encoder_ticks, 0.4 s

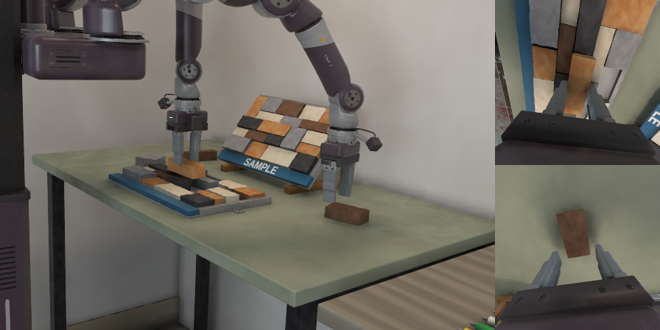R joints 17 83 2 61 0 34 -129, 537 -339 55, 0 0 -100, -93 -37 0, 65. L joints -36 46 39 94 13 1 -60, 318 2 84, 0 0 -100, 99 12 0, 38. Torso joints 905. Base. Camera -369 -1373 413, 52 82 -22, 85 -53 5
2246,2994,2069,2745,2047,2433,578,65,1642,2568,2497,3114,2193,2058,1364,38,905,0,0,2048

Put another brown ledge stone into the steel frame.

2245,3017,2066,2723,2047,2435,578,65,1645,2545,2564,3057,2213,2069,1345,27,905,0,0,2048
